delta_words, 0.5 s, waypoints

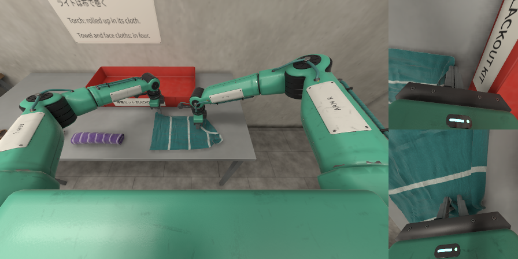R 21 611 454, 0 100 -1, 0 1 100, 20. L -215 597 552, -1 100 0, -1 0 100, 1. Base. Head 0 55. Camera 626, 0 82 57, 100 0 0

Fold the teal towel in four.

R left 1 tipaway 0 close 10 L right 0 close 1 B500500500
